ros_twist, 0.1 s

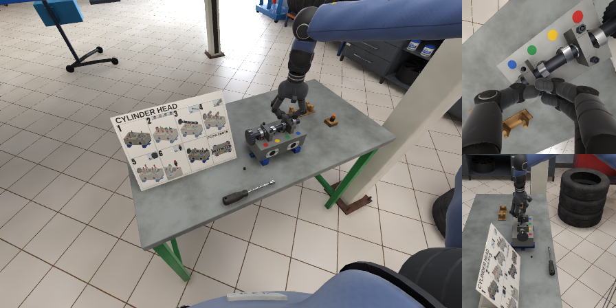R 765 -397 973, 1 0 -100, 42 91 0, 0, tips 0 -10 159, 15 2 157, -15 15 162. Base. Head -12 49. Camera 133 -24 1541, 64 -13 -76, -21 -98 0

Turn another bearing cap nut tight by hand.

twist: {linear: {x: 0.000, y: 0.000, z: 0.000}, angular: {x: 0.00, y: 0.00, z: 0.10}}
gripper: {position: 0.000}
thumb: {thumb_x: 0.000, thumb_y: -0.017, thumb_z: 0.001}
index: {index_x: 0.000, index_y: 0.013, index_z: 0.001}
middle: {middle_x: 0.000, middle_y: 0.014, middle_z: 0.000}
cmd_vel: {linear: {x: 0.000, y: 0.000}, angular: {z: 0.00}}
head: {pan: 0.00, tilt: 0.00}
